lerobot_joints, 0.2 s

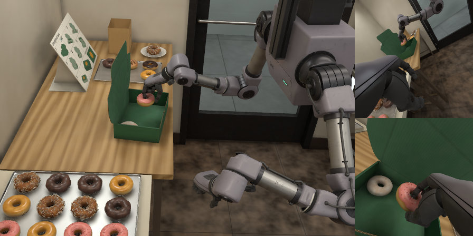R joints -2 17 114 -2 -75 30, 470 -391 967, 6 -3 -100, 91 -41 7, 15, tips 15 25 124, 22 66 125, 5 44 66, -12 41 59, -27 39 54. L joints -7 46 126 86 -78 -52, 361 260 1004, 3 -17 -98, -16 97 -17, 30, tips 15 -16 124, 23 -77 126, 5 -44 74, -11 -40 66, -27 -37 60. Torso joints 559. Base. Camera 655 1121 1922, -17 -81 -57, -99 16 5
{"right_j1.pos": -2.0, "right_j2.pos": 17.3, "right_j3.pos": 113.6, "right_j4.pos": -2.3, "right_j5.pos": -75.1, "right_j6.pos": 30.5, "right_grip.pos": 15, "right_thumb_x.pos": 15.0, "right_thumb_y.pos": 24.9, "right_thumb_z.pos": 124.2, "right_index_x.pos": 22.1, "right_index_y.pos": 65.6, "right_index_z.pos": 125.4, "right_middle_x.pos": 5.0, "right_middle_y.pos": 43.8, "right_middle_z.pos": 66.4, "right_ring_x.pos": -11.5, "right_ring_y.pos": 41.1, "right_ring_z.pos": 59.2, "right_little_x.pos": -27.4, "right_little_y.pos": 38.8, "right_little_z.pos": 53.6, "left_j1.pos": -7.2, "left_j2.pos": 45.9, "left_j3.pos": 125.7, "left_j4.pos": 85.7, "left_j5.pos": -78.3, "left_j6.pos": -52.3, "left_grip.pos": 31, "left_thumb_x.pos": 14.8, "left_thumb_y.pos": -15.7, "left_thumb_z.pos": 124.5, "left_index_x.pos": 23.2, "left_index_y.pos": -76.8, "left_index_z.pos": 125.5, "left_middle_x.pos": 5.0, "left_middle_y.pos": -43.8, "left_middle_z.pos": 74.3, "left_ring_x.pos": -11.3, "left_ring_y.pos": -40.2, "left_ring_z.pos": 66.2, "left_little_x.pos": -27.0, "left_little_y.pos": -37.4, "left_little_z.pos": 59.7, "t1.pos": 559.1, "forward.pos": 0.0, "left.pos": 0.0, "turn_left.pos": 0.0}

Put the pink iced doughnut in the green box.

{"right_j1.pos": -0.2, "right_j2.pos": 17.1, "right_j3.pos": 111.0, "right_j4.pos": -2.1, "right_j5.pos": -74.1, "right_j6.pos": 29.9, "right_grip.pos": 1, "right_thumb_x.pos": 15.9, "right_thumb_y.pos": 29.7, "right_thumb_z.pos": 123.3, "right_index_x.pos": 21.3, "right_index_y.pos": 60.6, "right_index_z.pos": 123.9, "right_middle_x.pos": 5.0, "right_middle_y.pos": 43.8, "right_middle_z.pos": 66.9, "right_ring_x.pos": -11.5, "right_ring_y.pos": 41.1, "right_ring_z.pos": 59.8, "right_little_x.pos": -27.4, "right_little_y.pos": 38.8, "right_little_z.pos": 54.2, "left_j1.pos": -7.0, "left_j2.pos": 45.7, "left_j3.pos": 125.7, "left_j4.pos": 85.5, "left_j5.pos": -78.5, "left_j6.pos": -52.3, "left_grip.pos": 31, "left_thumb_x.pos": 14.9, "left_thumb_y.pos": -15.2, "left_thumb_z.pos": 124.5, "left_index_x.pos": 23.1, "left_index_y.pos": -76.9, "left_index_z.pos": 125.5, "left_middle_x.pos": 5.0, "left_middle_y.pos": -43.7, "left_middle_z.pos": 74.2, "left_ring_x.pos": -11.2, "left_ring_y.pos": -40.2, "left_ring_z.pos": 66.1, "left_little_x.pos": -26.8, "left_little_y.pos": -37.4, "left_little_z.pos": 59.9, "t1.pos": 559.0, "forward.pos": 0.0, "left.pos": 0.0, "turn_left.pos": 0.0}
